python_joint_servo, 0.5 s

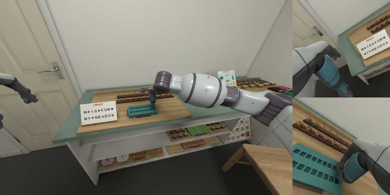R joints 112 53 -75 114 45 -81 69, 796 -216 863, 9 -1 -100, 98 -16 9, 8, tips 21 37 153, 24 76 154, 9 56 78. L joints 103 69 -36 126 73 -97 47, 636 333 1045, 0 0 -100, -100 0 0, 119, tips 22 14 152, 30 -130 154, 6 -130 154. Torso joints 281. Base. Head -16 31. Camera 264 -24 1253, 82 -23 -52, -27 -96 0
right.servo_j([1.961, 0.933, -1.303, 1.994, 0.790, -1.419, 1.205])
right.gripper.move(0.008)
right.move_thumb(0.021, 0.037, 0.153)
right.move_index(0.024, 0.076, 0.154)
right.move_middle(0.009, 0.056, 0.078)
left.servo_j([1.791, 1.208, -0.634, 2.206, 1.265, -1.687, 0.817])
left.gripper.move(0.119)
left.move_thumb(0.022, 0.014, 0.152)
left.move_index(0.030, -0.130, 0.154)
left.move_middle(0.006, -0.130, 0.154)
torso.move(0.281)
base.move(0.000, 0.000, 0.000)
head.move(-0.272, 0.546)

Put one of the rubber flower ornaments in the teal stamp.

right.servo_j([1.975, 0.929, -1.290, 1.992, 0.808, -1.436, 1.195])
right.gripper.move(0.013)
right.move_thumb(0.021, 0.035, 0.153)
right.move_index(0.023, 0.080, 0.154)
right.move_middle(0.009, 0.054, 0.082)
head.move(-0.270, 0.546)
